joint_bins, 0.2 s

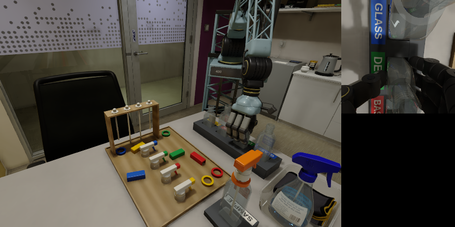R joints -8 35 3 120 -7 16 53, 648 110 87, 15 2 -99, 80 -59 11, 34, tips 0 -28 175, 30 26 178, 0 29 178, -30 27 178. Torso joints 486. Base. Camera 1329 19 508, -84 -29 -47, -33 94 2

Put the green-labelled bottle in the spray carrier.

128 127 128 128 128 129 128 42 128 111 134 128 137 131 128 138 131 128 137 131 128 128 128 128
